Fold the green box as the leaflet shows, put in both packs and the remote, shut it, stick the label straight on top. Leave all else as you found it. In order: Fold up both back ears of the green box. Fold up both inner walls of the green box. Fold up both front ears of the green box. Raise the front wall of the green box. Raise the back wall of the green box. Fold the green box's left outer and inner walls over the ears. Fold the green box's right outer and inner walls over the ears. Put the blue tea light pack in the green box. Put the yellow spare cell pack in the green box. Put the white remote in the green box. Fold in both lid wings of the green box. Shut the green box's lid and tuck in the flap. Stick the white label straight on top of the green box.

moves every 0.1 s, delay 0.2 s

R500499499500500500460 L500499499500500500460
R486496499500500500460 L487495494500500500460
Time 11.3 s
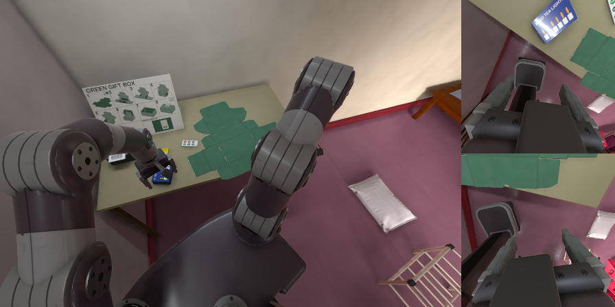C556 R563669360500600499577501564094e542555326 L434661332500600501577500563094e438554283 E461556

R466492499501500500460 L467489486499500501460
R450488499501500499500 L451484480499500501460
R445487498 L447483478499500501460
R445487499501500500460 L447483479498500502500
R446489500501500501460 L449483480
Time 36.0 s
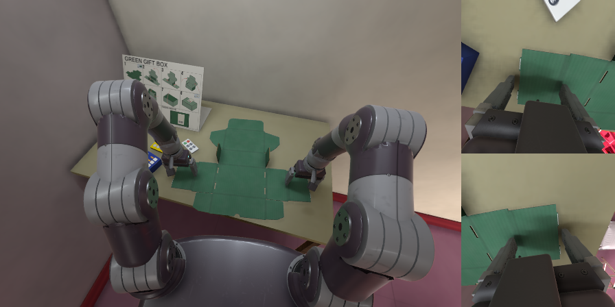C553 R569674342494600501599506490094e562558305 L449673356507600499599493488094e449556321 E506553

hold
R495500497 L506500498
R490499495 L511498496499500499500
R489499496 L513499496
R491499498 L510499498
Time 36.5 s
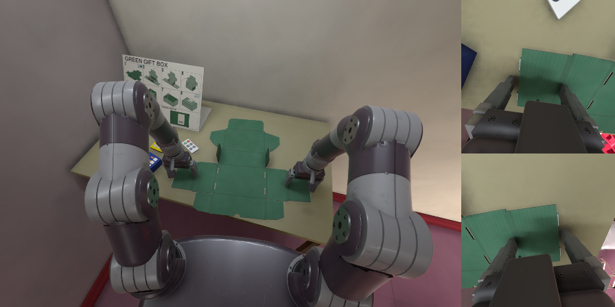C553 R568674341495600500599505490094e561558305 L451673355505600499599495488094e451556321 E506553

R491497500 L509497497
R500499499500500500500 L500499499500500500500
hold
hold
hold
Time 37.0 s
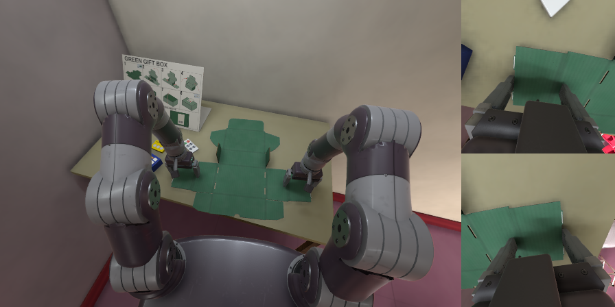C553 R567674341497600500599503489094e560557305 L452673355503600499599497488094e452556321 E506553

hold
R499498500
R495496500500500502500 L504496499500500498500
R490492501501500503500 L509492498500500497500
R487483500 L512484497
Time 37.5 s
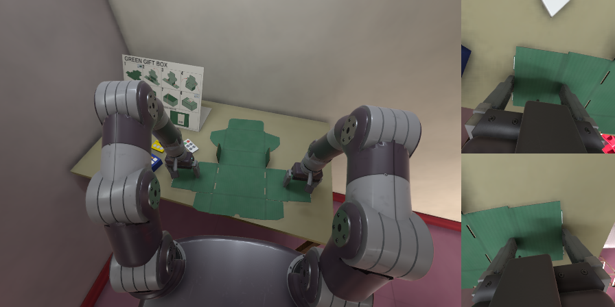C553 R567674341496600500599504489094e560557304 L452673355504600499599496488094e451555321 E506553

R484475500 L515476496
R478472500 L522472495
R476476500 L524476495
R491499499 L509499497
R511521499 L489522501
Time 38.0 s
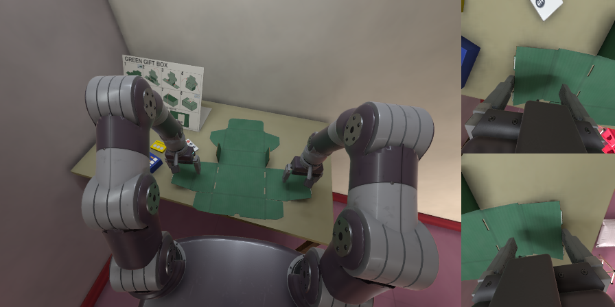C553 R563662342498600501599502489094e556550299 L456661355503600500599497488094e455548314 E506553

R518532499 L481532502
R513529498 L487528501
R503513498500500504500 L497512499500500497500
R494493499501500505500 L506494497500500495500
R483472500501500506500 L517473496500499494500
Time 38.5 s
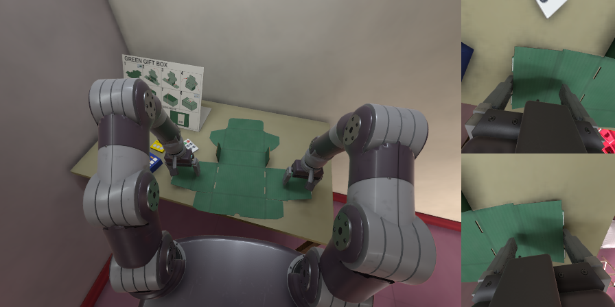C553 R566673341493600501599507489094e561556303 L452672355507600499599493488094e451555320 E506553

R471461501501500505500 L529462495499499494500
R456467503500500505500 L543467493
R448479505 L551478494
R445496506500499501500 L554496494500500499500
R447513505500500499500 L553513493500501501500
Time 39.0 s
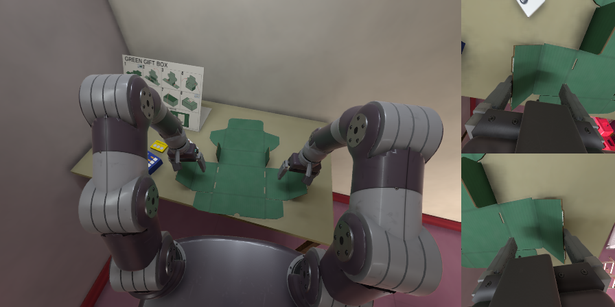C553 R553659343487599502598513489094e553548297 L465658354513599499599487489094e458546312 E506553

R454529504500500498500 L545529494500501502500
R464537503500500497500 L535537495501500503500
R476532502500500496500 L523531497501500504500
R489518500500500496500 L510518497501500505500
R510495498500500496500 L489496500501500505500
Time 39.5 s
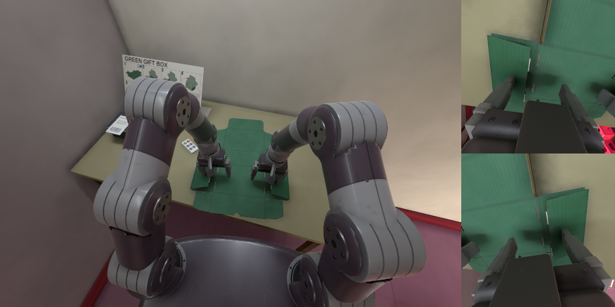C553 R531670344492600501599508489094e540556305 L488669351508600499599492488094e472554317 E506553

R530478495500500496500 L470479502501500504500
R544473494500500497500 L456473504
R551477491 L449477502500500501500
R549487481 L449486492
R541495468499500499470 L454495478500500501470
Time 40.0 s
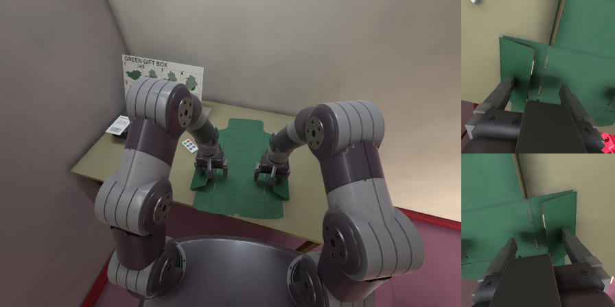C553 R542665343499600501599501489094e547551301 L476664352502600500599499488094e465549313 E506553

R524500455498500499500 L468500462498500501500
R508501448496500499500 L481501451496500501500
R499505445495500500500 L488504446495500502500
R498509448495500500460 L491508448495500502460
R499514466494500500460 L494514466495500501460
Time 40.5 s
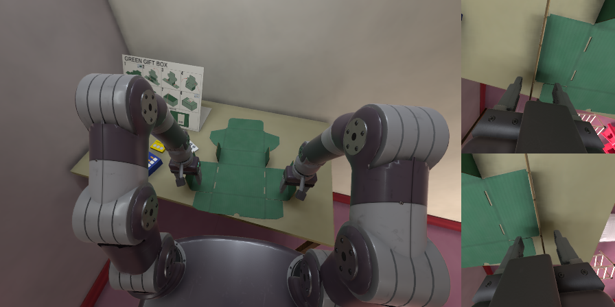C553 R556663324499600497599501489064e552545290 L459663336501600497599499488064e457543305 E506553

R500518486495500500465 L497518486495500501465
R498519501496500499500 L502519501496500501500
R496517506 L506517505498500502500
R496513504 L505513503
R498510500 L502509500
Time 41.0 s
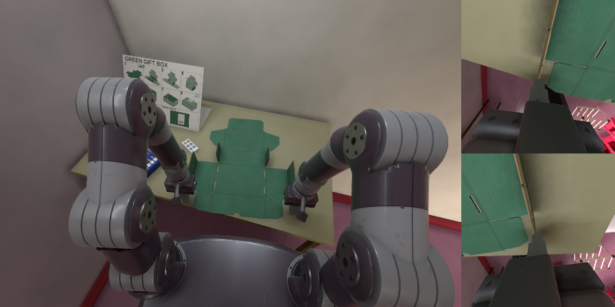C553 R555671313499599490599499489000e552550295 L458671326499599490599500488000e458548311 E506553

L500504499
hold
hold
R492500500499500499500 L505500500
R486499501 L511499501500501500500
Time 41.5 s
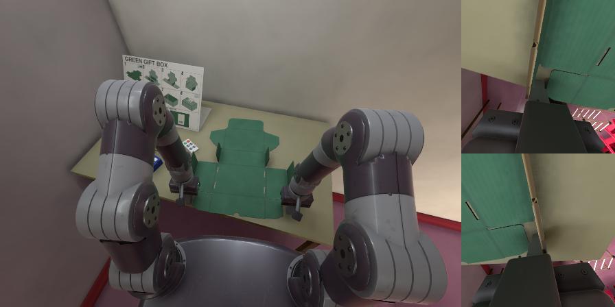C553 R554675315500600490599499489000e552552297 L458674327498599490599501488000e458550313 E506553

R485499502 L512499500
R490499501 L509499499
R492497501 L507498498
R492494501 L507494498
R490487501 L509487498
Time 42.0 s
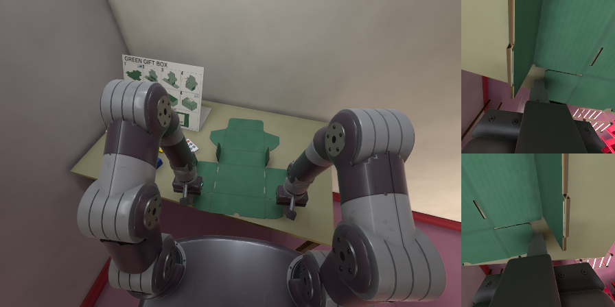C553 R550674315503599489599496489000e549552297 L461674327496599490599503487000e461550313 E506553

R487481501 L512481498
R483479502 L517480497
R486483501 L514483498
R498497499 L502497499
R511512498 L489513500
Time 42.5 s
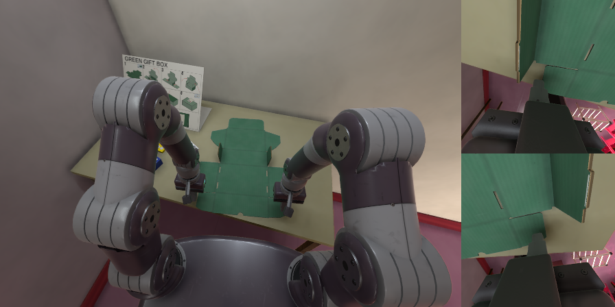C553 R546667316502599489599497489000e546547291 L466666326496599490599502487000e463545306 E506553

R518521498 L482521502
R517521498 L483520503
R506512499501500502500 L494512500500500499500
R494501500501500504500 L507502498500500497500
R489492500501500506500 L512490497500499494500
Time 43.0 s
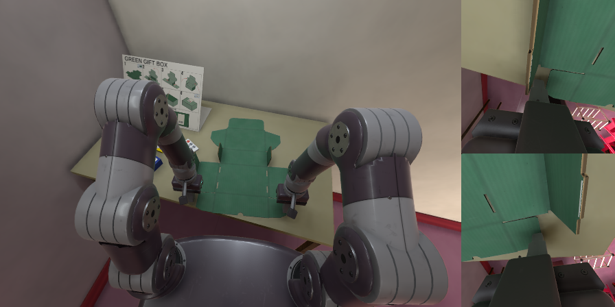C553 R551674315500599489599499489000e550551296 L460673327498599489599501487000e459550312 E506553

R488484500501501508500 L512483497499499491500
R486478500501501512500 L513478497499498487500
R481477501502501514500 L519477497498498485500
R470481503502501512500 L530481497499499489500
R461488504 L539488495499500494500
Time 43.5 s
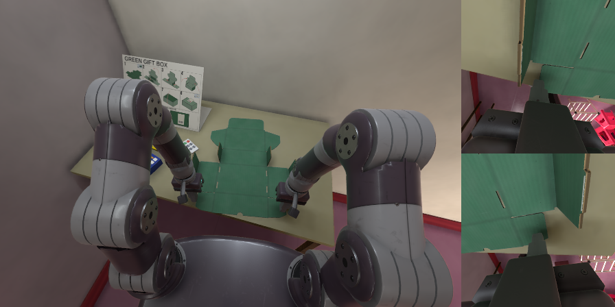C553 R545667315485598491598514488000e552547290 L466667326513598488598486490000e457545306 E506553

R458501504499500500500 L541501494500500500500
R462512504499500496500 L537511495500500505500
R471518503499500493500 L529517496501501507500
R480518502500499492500 L520518497501501508500
R487517500500499493500 L512517498501501507500
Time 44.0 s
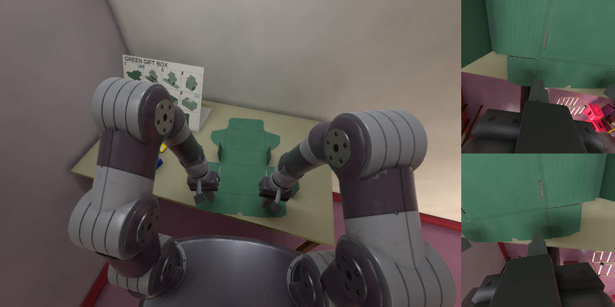C553 R526667318482598491598516488000e541548293 L485666324515598488598483490000e469546306 E506553

R493513499500498495500 L507514499501502505500
R502498499501492497500 L500503499502508502500
R510484498502485499500 L494491499502515500500
R516478497502481500500 L491485499502519500500
R519479497501480500500 L491485500502520500500
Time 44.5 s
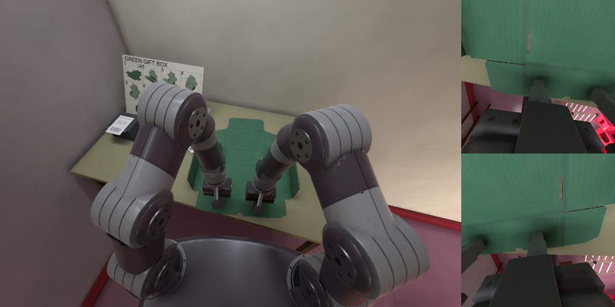C553 R523671318493599491600507496000e536549295 L489672323506599489598492481000e475549307 E506553

R523484497501480500500 L491487501502520499500
R526489498502480500500 L490488501502520499500
R525493500502480500500 L488490501502520500500
R522494504502480499500 L487492501501520500500
R516496513502480499500 L485493501501520500500
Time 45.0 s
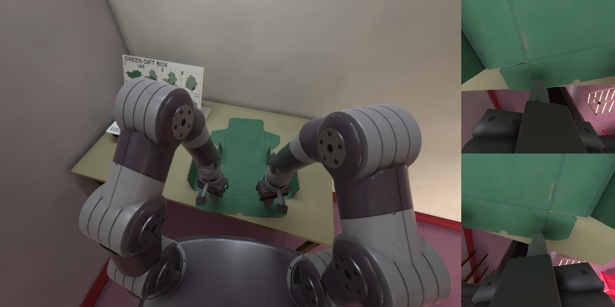C553 R534663317495600492595507531000e543544289 L484665324503600491585493448000e471544303 E506553

R510498520502480499500 L484495501502519500500
R506499525501480499500 L484495502502519500500
R504499528502480499500 L486495501502519500500
R501500528502480500500 L488493501502520499500
R498501527502480500500 L491491500502520499500
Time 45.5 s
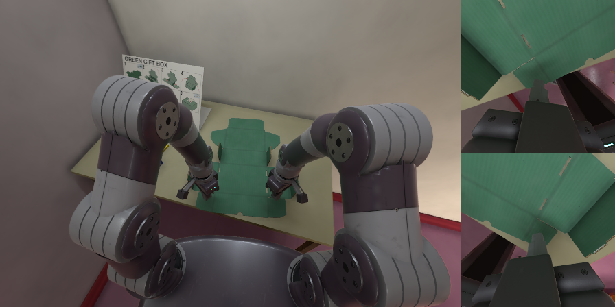C553 R540661326498600493578506563000e545546293 L476662325501600493561494421000e466542300 E506553

R493503526502481500500 L495488500502520500500
R489504524503481500500 L499487499502519500500
R487505524503480500500 L502487499501519500500
R486505524503480500500 L505487498501520500540
R485506524502481500500 L508491498502520500540
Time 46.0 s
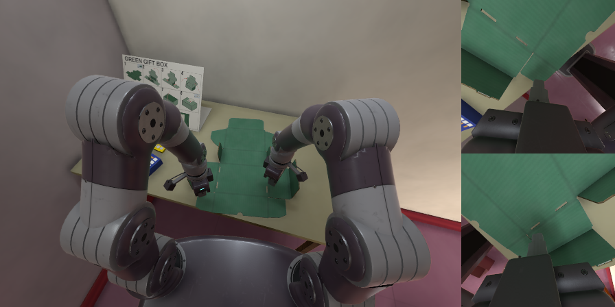C553 R538663340500600496551504586000e543551302 L473657325500600497530497405000e464538294 E506553

R485506523502481501500 L510495497502519499540
R485505523502480501500 L513500497501519499540
R486505522503482500500 L514503497501518499540e508501503
R491503514502488500500 L509503498501512499514e506501504
L503501498e503500502
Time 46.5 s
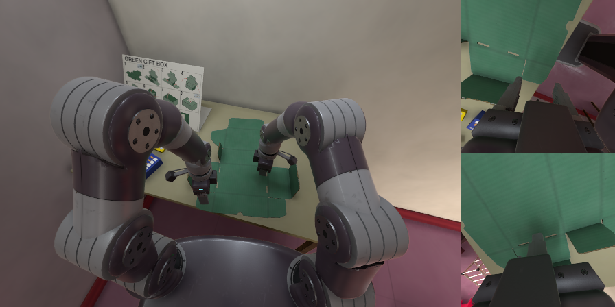C553 R530666353500600498517502598000e538557309 L478654325500600499495499400091e466537292 E506553

Le501500500
hold
hold
hold
R503498493500508500500 L500501500500492501500
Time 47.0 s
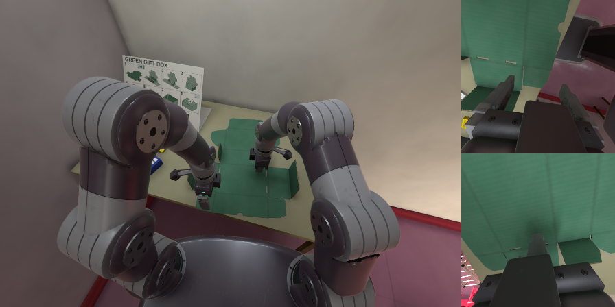C553 R528668355500600500510500599000e538558310 L480655324501600500488500401094e466538292 E506553

R506496486499516500500 L499503500499484501500
R508495482498520500500 L499504499498480501500
R508495482498520500500 L499504499498480501500
R508495483498519500500 L498505500499480501500
R508495484498519500500 L498505500499480500500
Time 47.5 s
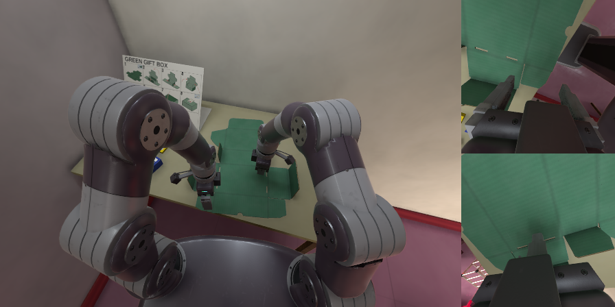C553 R531666350500600498532502595000e539555307 L480657324500600498509498400094e467539295 E506553

R508496483498520499500 L498504500499480500500
R508496482498520499500 L499504500498480501500
R507496482498519500500 L499504499498480501500
R507497483498519500500 L498504499499480501500
R507498483498519500500 L497504500499480501500
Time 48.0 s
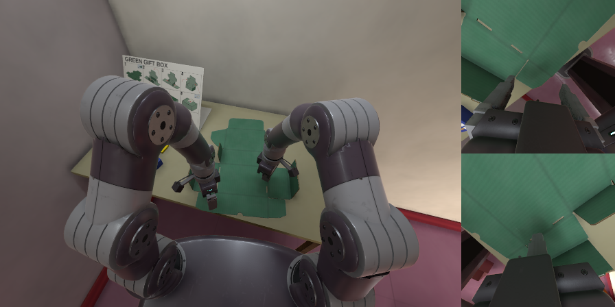C553 R535664342500600495563504578000e542551302 L479660325500600495544495411094e468541298 E506553

R506499482498519500500 L497504500499481501500
R506499482498520500500 L498504500499480500500
R506499482498520499540 L498504499499480500500
R506499481498519499540 L497503499498480501500
R506499482498519500540 L497503500498480501500
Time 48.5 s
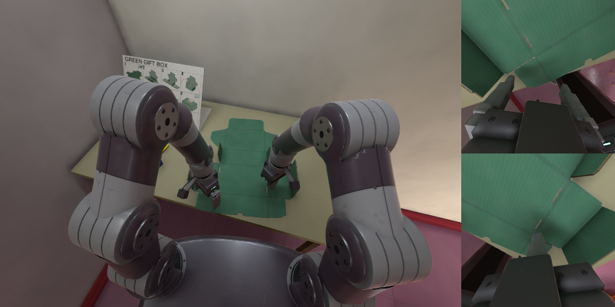C553 R538664333497600493586506551000e544549298 L478662325501600493573494432094e467542301 E506553

R506500482498519500540 L497504500499481501500
R506501482498519500540 L497504499499481500500
R505503481498519500514 L497503499499480500500
R505503482498520500500 L496503499498480501500
R504504483498519499500 L496503499498480501500
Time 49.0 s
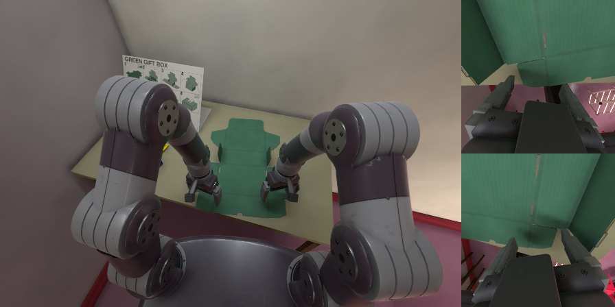C553 R541664324495599491598507519094e547547294 L476664325503599490592493463094e466544304 E506553

R503507484498518499500 L497505500499482501500
R501516489499512500500 L499515500500488500500
R499523495 L501523499
R499521499 L501521499
R500512500 L501512499
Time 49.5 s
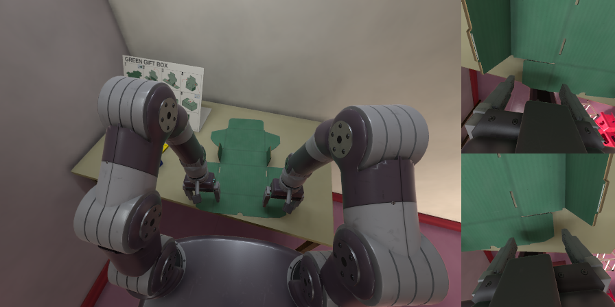C553 R543670317493599490599506490094e548550297 L475670326506599489599493491094e466548310 E506553

R500505499 L500504499
hold
hold
R492500501 L506500499499501500500
R486498502 L512499499498501499500
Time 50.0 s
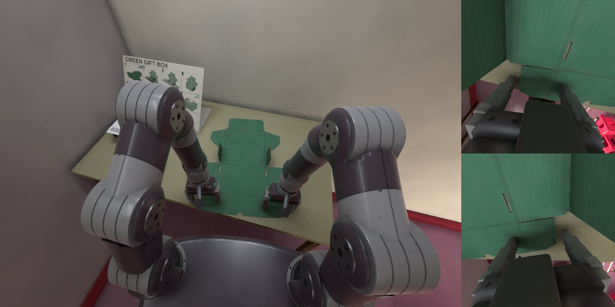C553 R543674317494599490599505490093e547552299 L475674326505599490599494491093e467551312 E506553

R485499503 L513499499
R489499501 L510499499
R491497501500499502500 L509497499
R491493501 L509494499
R490489502 L510489500
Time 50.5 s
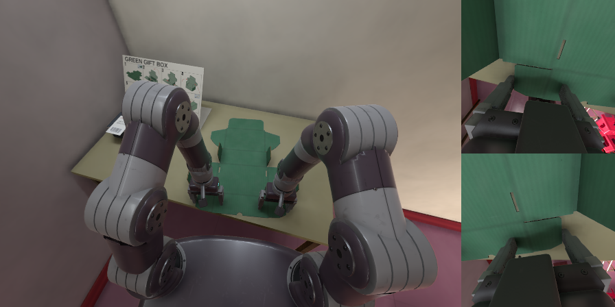C553 R539674317496599490599503490094e544552299 L477674325503599489599496490094e470550311 E506553

R489485502 L511485500
R486483502 L514482500500501496500
R484482502 L516481499
R481484502 L519483499
R481487502 L519487499
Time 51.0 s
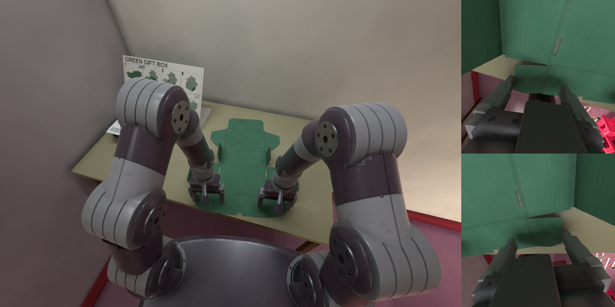C553 R538668318497599489599502490094e543547294 L479667325501599489600498491094e470545306 E506553

R492495501 L508495500
R508502500 L492502502
R524503498 L477503503
R534499497500500502460 L467499504499501498460
R538498495500499497460 L462498503500501503460
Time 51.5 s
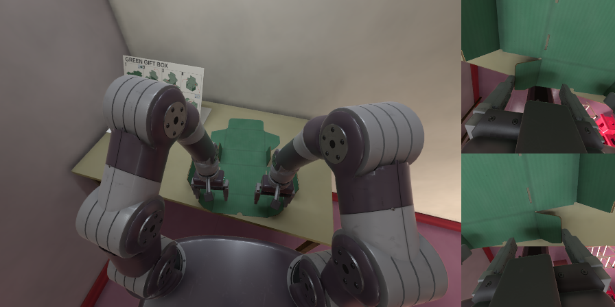C553 R537663318495599490599504491094e545545291 L480663325503599489599496490094e467543304 E506553

R537499495500499493460 L462499502501501507460
R530500497500499494460 L469500502501501506460
R523501498500500497460 L477501501501500503460
R514503498500500498479 L487504500
R506507498 L495507499
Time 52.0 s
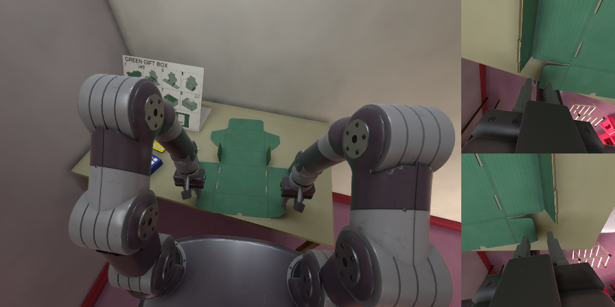C553 R554664317499599490600500492010e552545291 L463663327498599489599500489000e459543305 E506553

R500513499 L500513499
R497517500 L503517499
R495518500 L504517499
R496515500 L504514499
R498508499 L502508498
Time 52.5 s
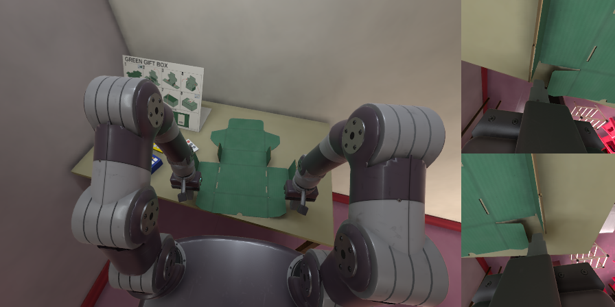C553 R556670316501599489600498491000e552549296 L461669327498599489599501489000e460548310 E506553

hold
hold
hold
hold
hold
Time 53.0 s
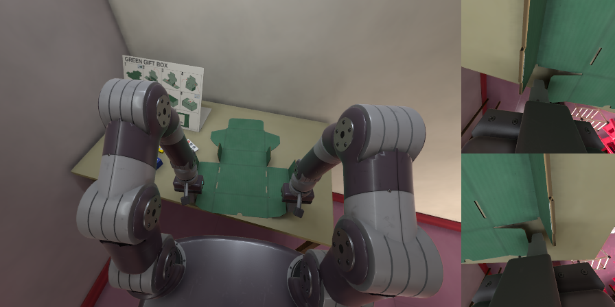C553 R555673316501599489600498492000e552551298 L462672327498599489599501489000e461549312 E506553

hold
R494498500500500504500 L508498498500499496500
R488495501500500508500 L516496496499498492500
R486491501501500510500 L518491497499499490500
R486487501501501511500 L516486497499499489500
R484486500501501511500 L516485497499499489500
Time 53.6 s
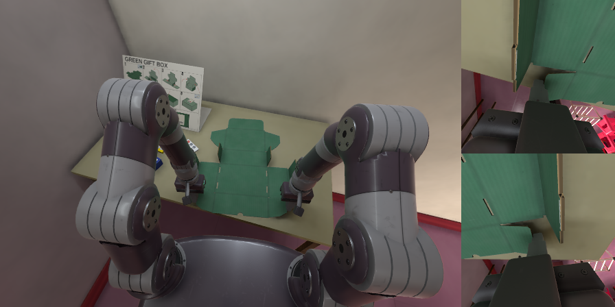C553 R552671317492599490599507491000e553549296 L467670326506599489599493491000e460548310 E506553

R481486501501501511500 L519486497498498489500
R470488502501501509500 L530489497499499491500
R461489503 L539490497
R458500501500500500500 L541500495500500501500
R462512501499500496500e486503504 L537511495500500504500e531506509
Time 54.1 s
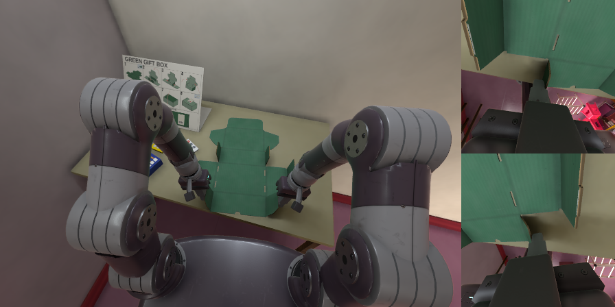C553 R539664318478597492597521490000e550546291 L479664325520597487597479492000e462545304 E506553

R470518502499499493500e475512514 L529517497501500507500e519505508
R479518501499499492500 L520517498502501508500
R487517500500499493500 L513516498501501507500
R493513499500498495500 L507514499501502505500
R502499499501492498500 L500503499501508502500
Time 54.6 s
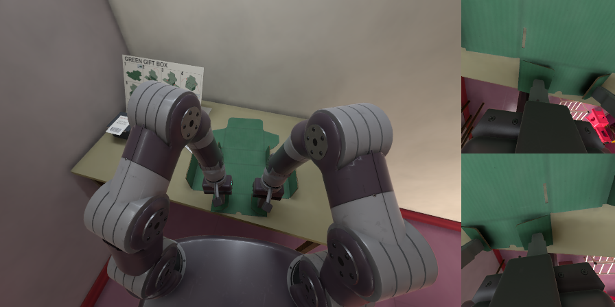C553 R526671319490599490599509491000e538551298 L493671324508599488599491491000e476549308 E506553

R510484499502485500500 L495494500501515500500
R516479498502481500500 L492489500501519499500
R520480497502480500500 L490486500502520499500
R523484497502480500500 L489486500502520499500
R525488498502480500500 L489488500502520499500
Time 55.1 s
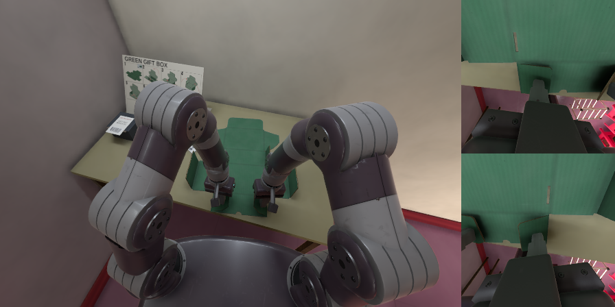C553 R531666319494599491598508516000e541547293 L490668324504599489594492467000e475547306 E506553

R525492501502480499500 L488490500502520500500
R522494505501480499500 L487491501502520500500
R516496513501480499500 L486493501502520500500
R510498520502480500500e502502504 L484495501501520499500e493493501
R505499526502480500500 L484495501501519500500
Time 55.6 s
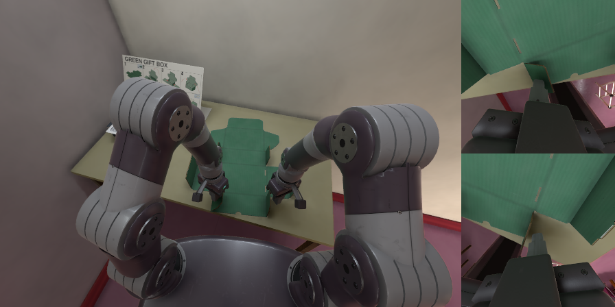C553 R542662321496600492586507550000e546545291 L484663325502600492576493435000e471544302 E506553

R503500528502480500500 L485495501502519500500
R500501528502480500500 L488493500502520500500
R497501527503481500500 L491491499502520499500
R492502525503481500500 L495489500502520499500
R489503524503480500500 L498487500502519500500
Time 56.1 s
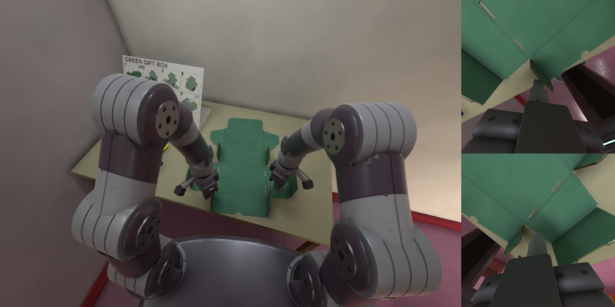C553 R543663335498600494563506577000e546549298 L477661325501600494548494412000e467541300 E506553

R486505524503480500500 L502486499502519500500
R485506524502480500500 L505487498502520500540
R485505523502481500500 L508491498501520499540
R484505523503481500500 L510496498501519499540
R484505523503481501500 L513500498502519499540
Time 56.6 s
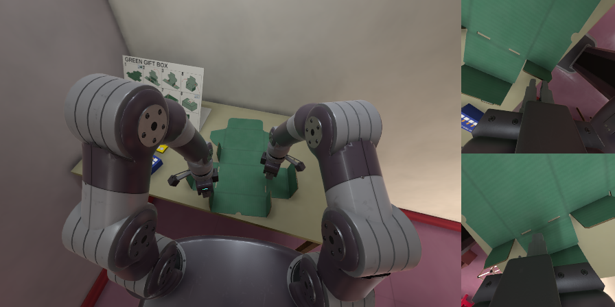C553 R536666348500600497532503595000e542555306 L478655325500600497514497401040e466538294 E506553

R485505522502481501500 L514503497502518499540
R491503514502488500500 L510503497501512500514
hold
hold
hold
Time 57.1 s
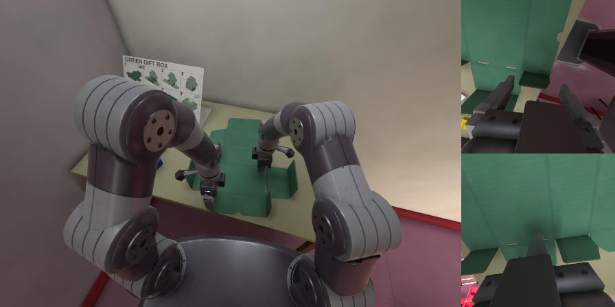C553 R531668357500600499508501600000e539560310 L484656324500600500490500401094e469538293 E506553

hold
hold
R499507499500501500500 L495522501
R498514499500502500500 L491542502500501500500
R499516499 L493539501
R499513500 L497522500500500499474
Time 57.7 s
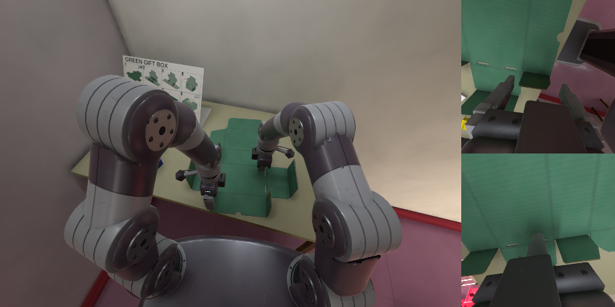C553 R530670357500600500509500600000e539561312 L482662325500600499490499401094e471543301 E506553

R500510499 L500508498
R500508498 L500502498500500500500
R500505499 L500499500493500501500
L500496502484500502500
L500495503480500502500
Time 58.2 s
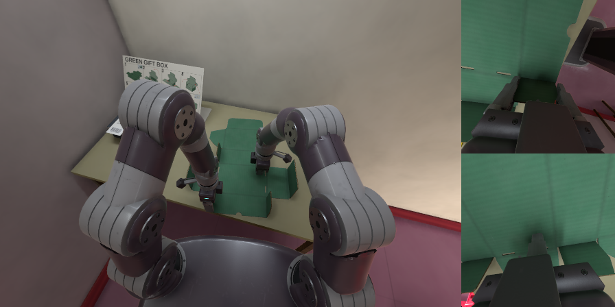C553 R530675357500600500510500600000e538564314 L481670326500600498490498401075e472547307 E506553

L501495504479500502504
L501495505480500502500
L501495505481500502500
L501496503488500501500
L500498501495500500519
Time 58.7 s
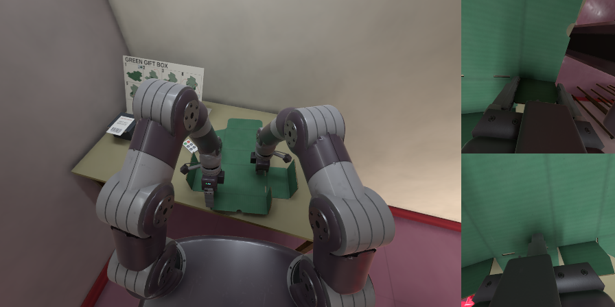C553 R530675357500600500510500600000e538564314 L481667327496593464490464407075e473554318 E506553

L500499500
L501499499502500500500
L504500496508500500500
L508501493515500500500
L517503490519500501500
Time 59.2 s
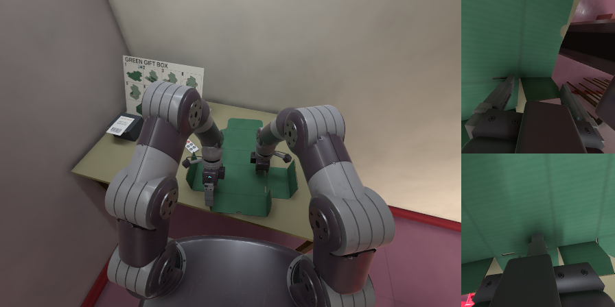C553 R530675357500600500510500600000e538564314 L482667328495591459490459410094e473554318 E506553

L526506490519500503500
L530509493519501503500
L529511496519501503500
L525511498517501503500
L521509499515502502500
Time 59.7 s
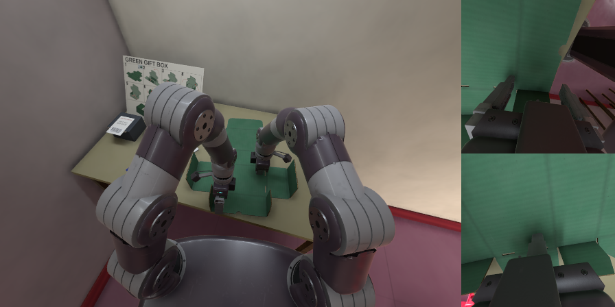C553 R530675357500600500510500600000e538564314 L493670324492599490490490401094e483550305 E506553

L513505504511502502500
L506500507507501501500
L501498507
L500499503
hold
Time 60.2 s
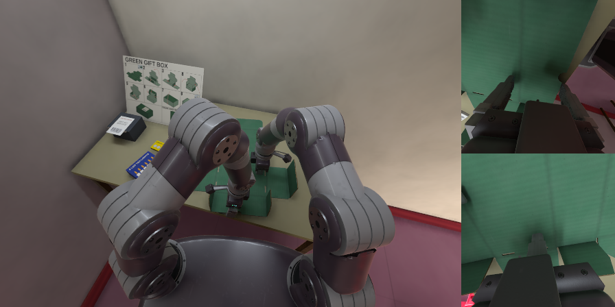C553 R530675357500600500510500600000e538564314 L500673325488599511488509401094e489552300 E506553

hold
L500494502
L501486505501500499500
L501475511501500497500
L502467518502500495500
